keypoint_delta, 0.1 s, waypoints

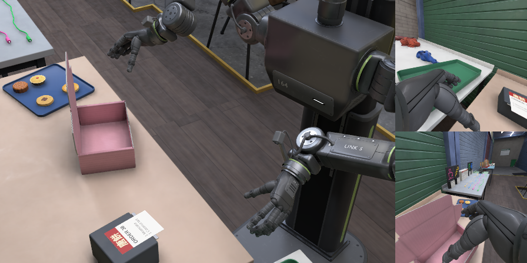R -203 707 1194, -54 74 -40, -59 0 81, 81, tips 13 -10 103, 18 89 104, 3 90 105, -11 90 102, -24 88 86. L 117 825 765, -78 62 -5, -1 7 100, 81, tips 13 10 103, 18 -89 104, 3 -89 105, -11 -90 102, -24 -88 86. Base. Camera 986, 0 62 78, 100 0 0

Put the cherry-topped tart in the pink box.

R501500501500499500499499499 L501500501499499499500499499 B513476472
